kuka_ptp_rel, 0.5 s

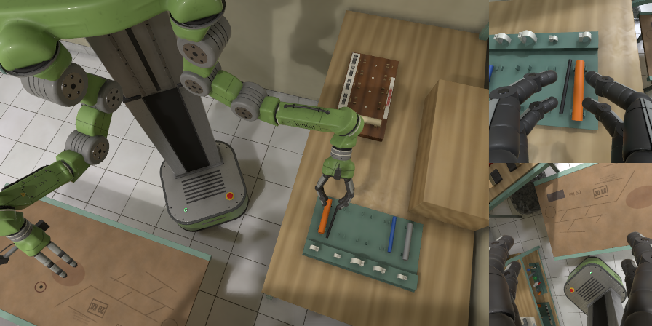R joints 40 -26 73 79 134 144 -132, 420 -421 137, 30 -2 -95, -72 -66 -21, 126, tips 18 -74 147, 18 74 147, -18 74 147, -18 -74 147. L joints 50 -16 71 50 78 -111 46, 509 443 106, 63 -29 -72, -54 -83 -14, 31, tips 18 24 147, 18 -23 147, -18 -23 147, -18 23 146. Torso joints 733. Base. Camera 740 152 1094, -41 6 -91, 29 95 -7

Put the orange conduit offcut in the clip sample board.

L: PTP_REL {A1 -0.82, A2 0.50, A3 -0.77, A4 -0.62, A5 0.83, A6 -0.39, A7 -1.70}
L: GRIP(30.8)
